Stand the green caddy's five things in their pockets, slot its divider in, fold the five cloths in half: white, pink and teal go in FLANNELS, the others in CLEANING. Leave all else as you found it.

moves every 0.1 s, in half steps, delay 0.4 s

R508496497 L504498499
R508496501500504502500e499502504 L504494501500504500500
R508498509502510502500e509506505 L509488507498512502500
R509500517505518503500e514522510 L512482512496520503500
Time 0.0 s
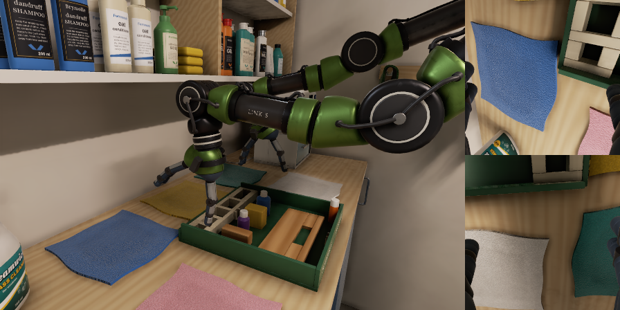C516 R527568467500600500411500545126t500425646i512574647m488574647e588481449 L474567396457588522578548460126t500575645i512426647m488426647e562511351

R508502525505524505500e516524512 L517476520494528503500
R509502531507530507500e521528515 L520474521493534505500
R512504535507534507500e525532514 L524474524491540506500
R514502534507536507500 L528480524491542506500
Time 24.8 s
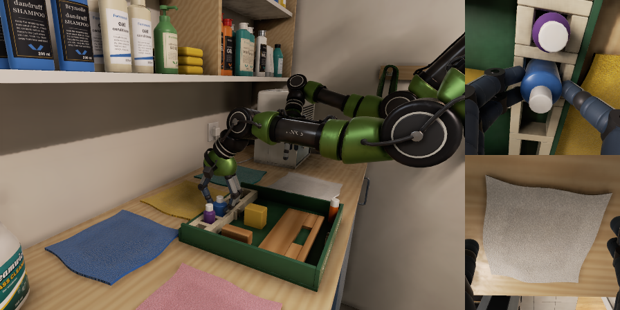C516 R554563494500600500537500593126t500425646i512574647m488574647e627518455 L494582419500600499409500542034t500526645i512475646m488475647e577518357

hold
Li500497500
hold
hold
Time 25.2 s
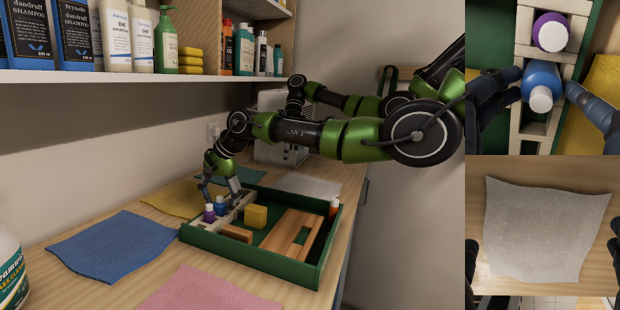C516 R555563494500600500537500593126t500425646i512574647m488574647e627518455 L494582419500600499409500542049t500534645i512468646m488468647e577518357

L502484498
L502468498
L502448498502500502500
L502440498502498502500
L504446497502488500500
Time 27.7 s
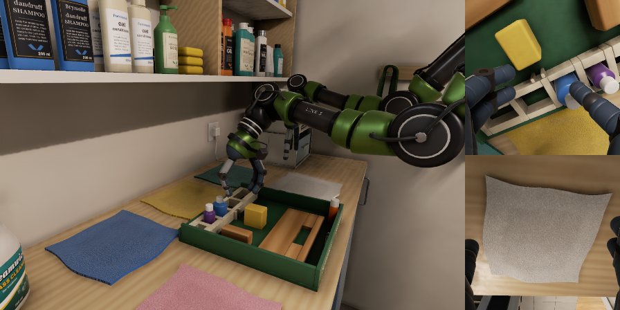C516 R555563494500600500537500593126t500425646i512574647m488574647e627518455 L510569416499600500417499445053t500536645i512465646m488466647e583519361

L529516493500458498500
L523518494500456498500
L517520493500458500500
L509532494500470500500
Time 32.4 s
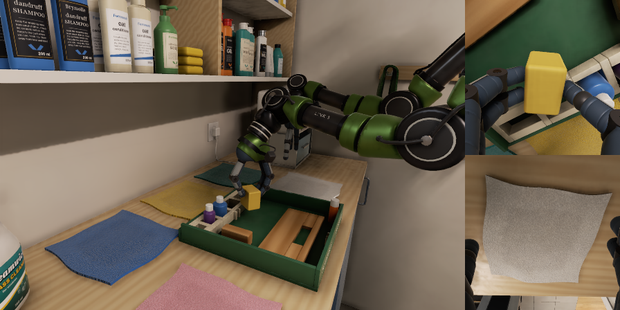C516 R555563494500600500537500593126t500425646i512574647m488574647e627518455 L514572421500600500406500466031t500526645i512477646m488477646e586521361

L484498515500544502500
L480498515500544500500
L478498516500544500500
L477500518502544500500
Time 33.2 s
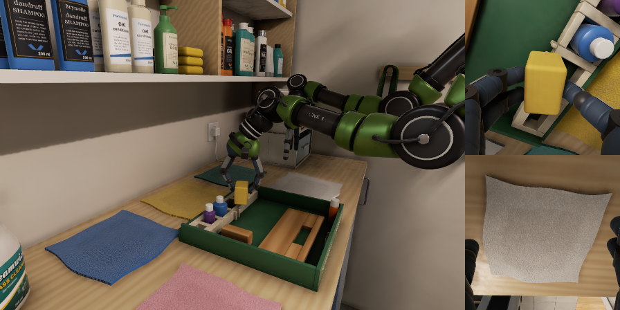C516 R555563494500600500537500593126t500425646i512574647m488574647e627518455 L507572428500600500402500519031t500526645i512477646m488477646e584520361

L481510509500528502500
L485512506502520500500
L490510502502512500500
hold
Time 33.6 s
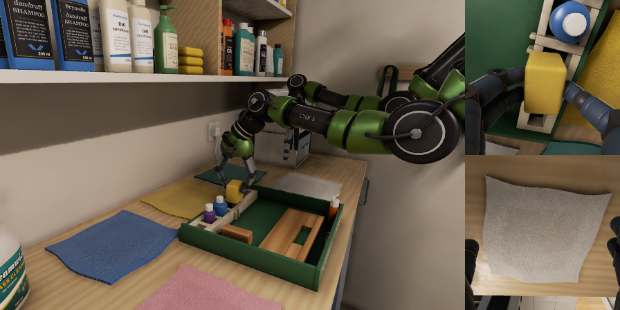C516 R554563494500600500537500593126t500425646i512574647m488574647e627518455 L503573431500600500408500539031t500526645i512477646m488477646e580517362

hold
hold
hold
L504498497
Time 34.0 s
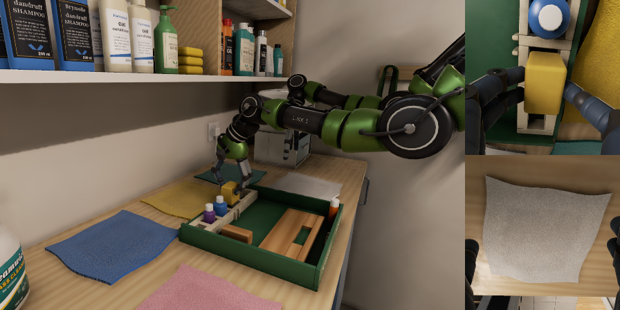C516 R554563494500600500537500593126t500425646i512574647m488574647e627518455 L501575432500600501412499547031t500526645i512477646m488477646e578516362

L504500497
L504504497
L504506497
L504510497
L504510497
L502512498
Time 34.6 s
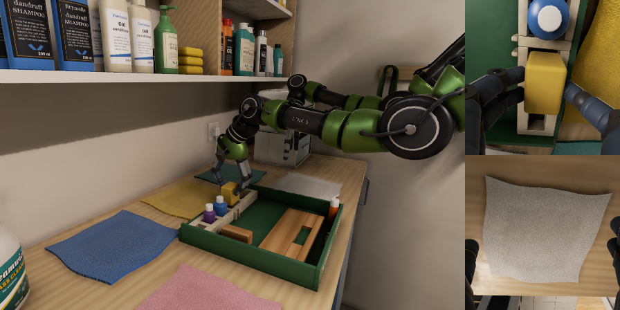C516 R555563494500600500537500593126t500425646i512574647m488574647e627518455 L501575432500600501412499547031t500526645i512477646m488477646e579516362

L502512498
L502512498
L502512498
L502510498
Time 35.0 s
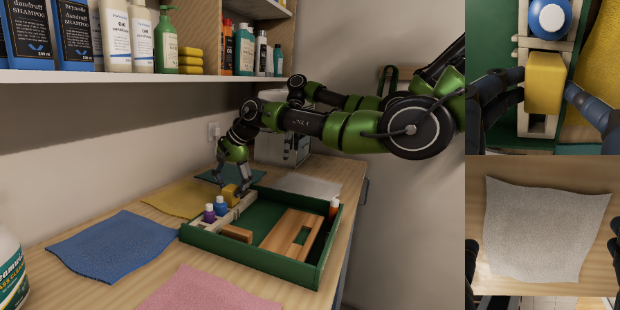C516 R555563494500600500537500593126t500425646i512574647m488574647e627518455 L501577432500600501412499547031t500526645i512477646m488477646e579517362

L502510498
L502510498
L502510498
L502508498
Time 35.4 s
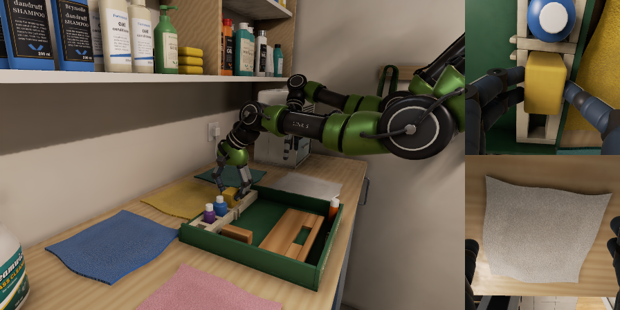C516 R554563494500600500537500593126t500425646i512574647m488574647e627518455 L501579432500600501412499547031t500526645i512477646m488477646e579516362

L502506498
hold
hold
hold
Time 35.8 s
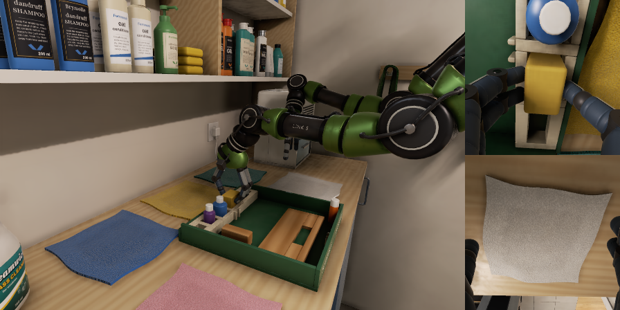C516 R555563494500600500537500593126t500425646i512574647m488574647e627518455 L501581432500600501412499547031t500526645i512477646m488477646e579516362

L501500496t500492498i500506498m500506499
Lt500497500i500502500m500502500
Lt500501500i500499500m500499500
Lt500502500i500498500m500498500
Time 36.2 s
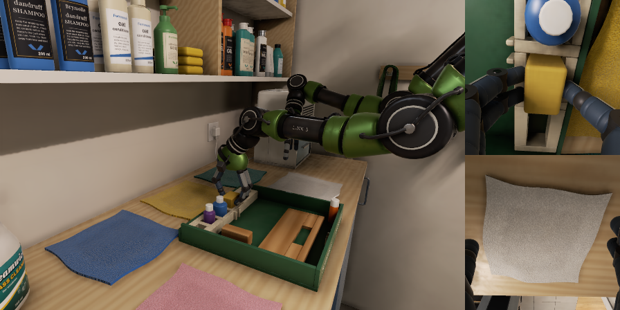C516 R555563494500600500537500593126t500425646i512574647m488574647e627518455 L501582432500600501412499547033t500527645i512476647m488476647e579516362

Lt500503500i500497500m500497500
Lt500504500i500496500m500496500
Lt500505500i500494500m500494500
Lt500503500
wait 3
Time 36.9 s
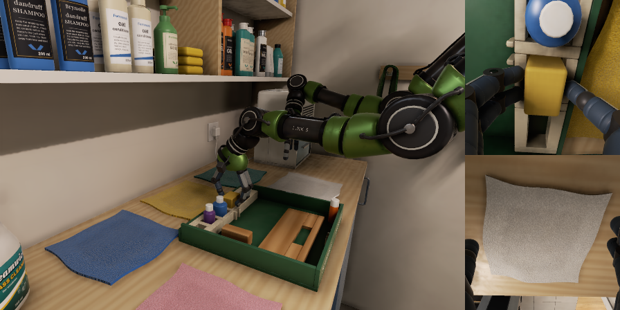C516 R554563494500600500537500593126t500425646i512574647m488574647e627518455 L501582432500600501412499547043t500531645i512471647m488471647e579516362

hold
L502484498t500499500i500501500m500501500
L502468498t500495499i500504499m500504499
L504452497500496500500t500499500i500501500m500501500
L507448495500492500500t500495499i500504499m500504499
L510454488500480502500t500499500i500502500m500502500
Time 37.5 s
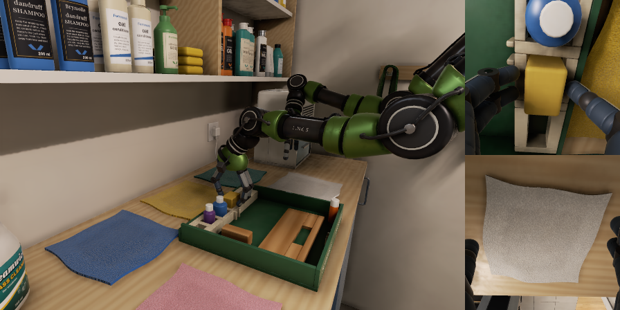C516 R555563494500600500537500593126t500425646i512574647m488574647e627518455 L501582432500600501412499547045t500532645i512469647m488469647e579516362

L511466482501468504500t500497500m500503500
L514476473501458504500t500500501i500500501m500500501
L517480467499456506500t500497500i500502500m500502500
L520484460499456504500t500501500i500500501m500499500
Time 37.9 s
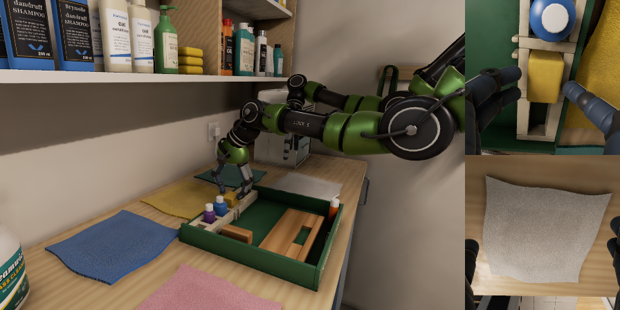C516 R555563494500600500537500593126t500425646i512574647m488574647e627518455 L502574431499600501410499544038t500528645i512473646m488473646e580517361

L519486456499456506500t500501500
L519490452501456504500i500499500m500499500
L518492450501456506500
L516494449501456504500
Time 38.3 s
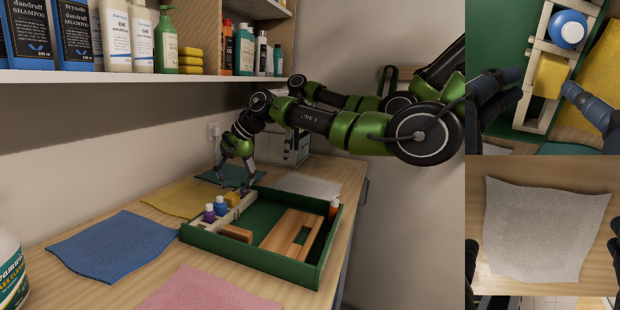C516 R555563494500600500537500593126t500425646i512574647m488574647e627518455 L504571427497600501403497523036t500527645i512474646m488474647e584520360

L512494451499456504500
L509496454499456504500
L507498454497456505500
L505500455497456505500
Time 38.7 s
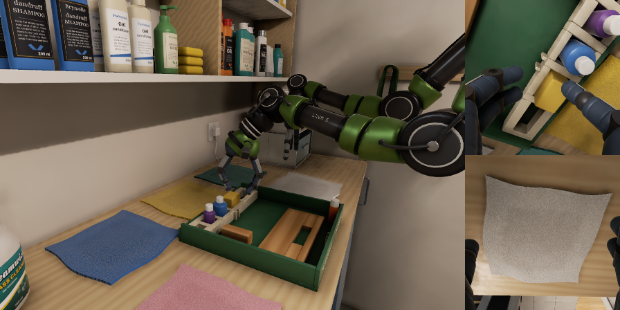C516 R555563494500600500537500593126t500425646i512574647m488574647e627518455 L507569420494600500400494498038t500528645i512473647m488473647e587523356

L505502453497456505500
L502504451495456505500
L500504449495456505500
L498506450495456505500
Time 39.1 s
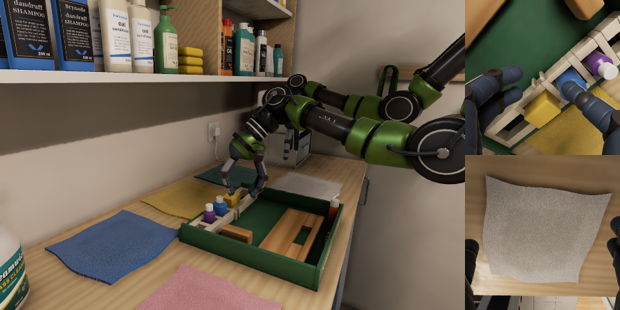C516 R555563494500600500537500593126t500425646i512574647m488574647e627518455 L508569412491600497404491472038t500528645i512473647m488473647e589524355

L498508450497456505500
L496510452497458505500
L497512454497458505500
L493514459497456505500
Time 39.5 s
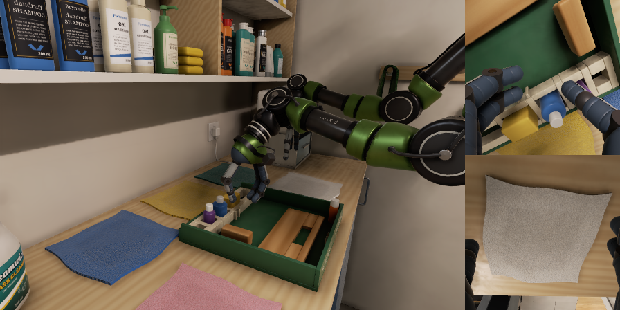C516 R555563494500600500537500593126t500425646i512574647m488574647e627518455 L508570404490599493415487449038t500528645i512473647m488473647e588524354

L494518462495456505500
L493524469497460505500
L494530477496468503500
L495532483498476502500
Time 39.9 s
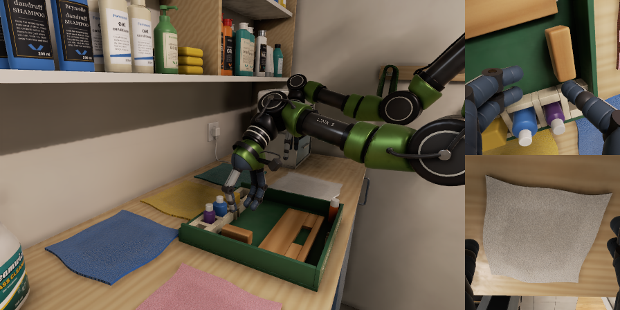C516 R555563494500600500537500593126t500425646i512574647m488574647e627518455 L507572396489599488433484428038t500528645i512473647m488473647e587524354

L496530488500484500500
L499522492
hold
hold
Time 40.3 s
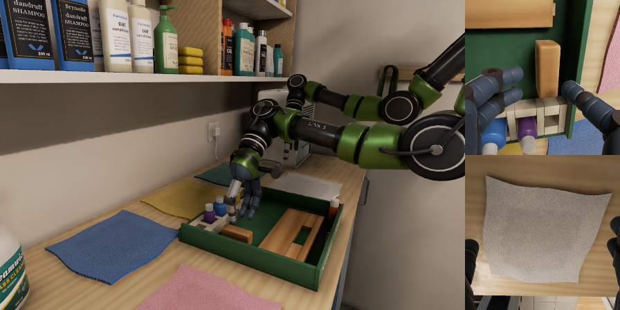C516 R554563494500600500537500593126t500425646i512574647m488574647e627518455 L506577391490598484450481416038t500528645i512473647m488473647e583522356

L502498498500500500500
hold
hold
L502500498
